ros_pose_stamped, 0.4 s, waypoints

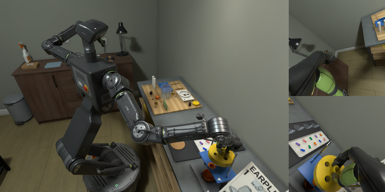R 188 -763 210, -1 1 -100, 97 -25 -1, 14, tips 15 32 124, 24 60 125, 6 62 125, -10 43 56, -22 41 51. L 312 482 386, 0 0 -100, -100 0 0, 96, tips 15 12 123, 21 -106 124, 4 -106 125, -13 -107 122, -28 -104 102. Base. Camera -376 -891 815, 56 62 -55, 73 -68 -3
right_pose: {position: {x: 0.1879, y: -0.7632, z: 0.2100}, orientation: {x: -0.790, y: -0.614, z: 0.001, w: 0.005}}
right_gripper: {position: 0.0136}
right_thumb: {thumb_x: 0.0147, thumb_y: 0.0325, thumb_z: 0.1242}
right_index: {index_x: 0.0243, index_y: 0.0601, index_z: 0.1255}
right_middle: {middle_x: 0.0061, middle_y: 0.0621, middle_z: 0.1251}
right_ring: {ring_x: -0.0101, ring_y: 0.0428, ring_z: 0.0557}
right_little: {little_x: -0.0218, little_y: 0.0413, little_z: 0.0508}
left_pose: {position: {x: 0.3116, y: 0.4815, z: 0.3859}, orientation: {x: -0.707, y: 0.707, z: 0.000, w: 0.000}}
left_gripper: {position: 0.0960}
left_thumb: {thumb_x: 0.0150, thumb_y: 0.0120, thumb_z: 0.1231}
left_index: {index_x: 0.0211, index_y: -0.1056, index_z: 0.1242}
left_middle: {middle_x: 0.0040, middle_y: -0.1062, middle_z: 0.1253}
left_ring: {ring_x: -0.0125, ring_y: -0.1069, ring_z: 0.1215}
left_little: {little_x: -0.0281, little_y: -0.1044, little_z: 0.1022}
base: {forward: 0.0000, left: 0.0000, turn_left: 0.000}

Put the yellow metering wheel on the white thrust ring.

right_pose: {position: {x: 0.1893, y: -0.7617, z: 0.2060}, orientation: {x: -0.790, y: -0.613, z: 0.000, w: 0.004}}
right_gripper: {position: 0.0006}
right_thumb: {thumb_x: 0.0185, thumb_y: 0.0603, thumb_z: 0.1131}
right_index: {index_x: 0.0212, index_y: 0.0455, index_z: 0.1197}
right_middle: {middle_x: 0.0057, middle_y: 0.0481, middle_z: 0.1182}
right_ring: {ring_x: -0.0102, ring_y: 0.0431, ring_z: 0.0554}
right_little: {little_x: -0.0214, little_y: 0.0413, little_z: 0.0508}
left_pose: {position: {x: 0.3125, y: 0.4826, z: 0.3853}, orientation: {x: -0.707, y: 0.707, z: 0.000, w: 0.000}}
base: {forward: 0.0003, left: 0.0004, turn_left: 0.000}
